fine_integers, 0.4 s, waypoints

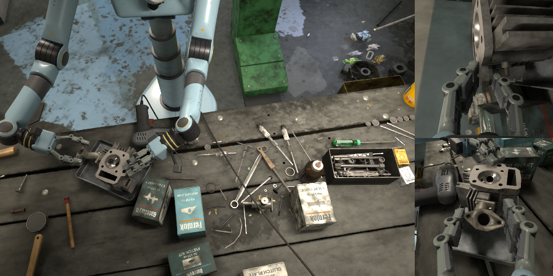R 646 -230 117, 20 92 -34, 98 -22 0, 55. L 714 -74 109, 49 -83 -25, -13 21 -97, 15. Camera 1063 175 1019, -45 0 -90, 5 100 -2
64644,-23044,11679,-16463,-13200,-11547,5491,71427,-7358,10898,-6015,21793,-16911,1511

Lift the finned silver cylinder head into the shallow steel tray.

64829,-22890,9599,-16562,-13115,-11689,4593,71407,-7465,8668,-5926,21930,-16792,39
